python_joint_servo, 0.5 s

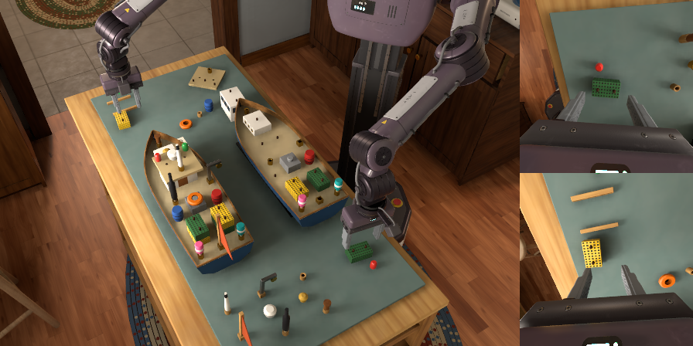R joints 94 66 -125 48 -67 22 29, 444 -643 86, 0 1 -100, -73 69 1, 50. L joints 90 6 -125 42 -65 26 -6, 639 144 81, 0 0 -100, 69 -73 0, 72. Torso joints 822. Base. Camera 1394 213 1135, -61 -27 -75, -39 92 -1
right.servo_j([1.649, 1.156, -2.188, 0.842, -1.165, 0.383, 0.514])
right.gripper.move(0.050)
left.servo_j([1.578, 0.108, -2.175, 0.725, -1.138, 0.445, -0.097])
left.gripper.move(0.072)
torso.move(0.822)
base.move(0.000, 0.000, 0.000)

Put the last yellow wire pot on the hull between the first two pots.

right.servo_j([1.518, 1.004, -2.249, 0.522, -1.124, 0.594, 0.432])
left.servo_j([1.579, 0.110, -2.174, 0.729, -1.138, 0.444, -0.097])
